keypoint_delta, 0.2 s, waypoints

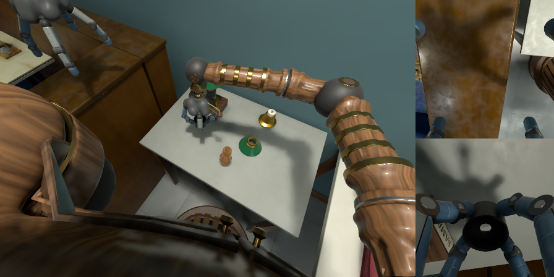R -34 647 475, 0 100 1, -100 0 -3, 51, tips 0 -33 178, 35 0 179, 0 37 178, -36 1 178. L -450 329 550, -6 99 12, 95 2 30, 195, tips 0 110 179, 110 0 179, 0 -110 179, -110 0 179. Camera 1594, 0 86 50, 100 0 0

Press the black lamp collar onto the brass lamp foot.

R550488513487499498516500499t500532481i454501470m498455471r544498472 L500500500
